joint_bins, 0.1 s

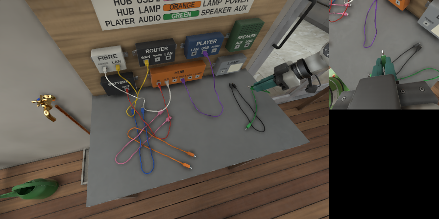R joints 86 59 -73 97 85 -87 -48, 791 -302 181, 32 44 -84, 80 -60 -1, 11. Torso joints 494. Base. Head -14 57. Camera 510 178 602, 53 -13 -84, -24 -97 0

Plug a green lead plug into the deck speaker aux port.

126 128 129 131 118 135 149 0 127 128 128 128 128 128
